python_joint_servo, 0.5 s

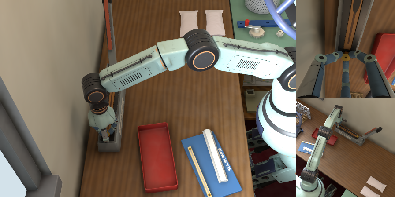R joints -18 46 51 -3 73 -145, 607 199 91, 0 0 -100, -96 29 0, 18, tips 0 -17 147, 15 9 147, -15 9 147. Torso joints 165. Base. Camera 287 1017 1317, 12 -62 -77, -99 -9 -8
arm.servo_j([-0.313, 0.796, 0.890, -0.059, 1.267, -2.527])
arm.gripper.move(0.018)
arm.move_thumb(0.000, -0.017, 0.147)
arm.move_index(0.015, 0.009, 0.147)
arm.move_middle(-0.015, 0.009, 0.147)
torso.move(0.165)
base.move(0.000, 0.000, 0.000)

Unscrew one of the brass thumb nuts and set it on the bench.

arm.servo_j([-0.312, 0.797, 0.880, -0.057, 1.278, -2.888])
arm.gripper.move(0.003)
arm.move_thumb(0.000, -0.008, 0.143)
arm.move_index(0.004, 0.002, 0.141)
arm.move_middle(-0.004, 0.003, 0.141)
